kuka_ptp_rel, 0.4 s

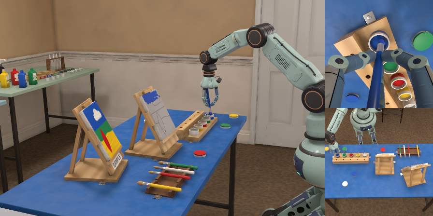R joints 42 36 74 7 64 -156, 425 -389 106, -3 1 -100, -36 93 1, 12, tips 0 -14 146, 12 6 145, -12 6 146. Torso joints 177. Base. Camera 427 1634 608, 12 -96 -25, -99 -12 -1

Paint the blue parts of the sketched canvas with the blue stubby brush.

PTP_REL {A1 0.38, A2 -0.96, A3 1.18, A4 0.06, A5 -0.18, A6 -0.43}
GRIP(11.2)
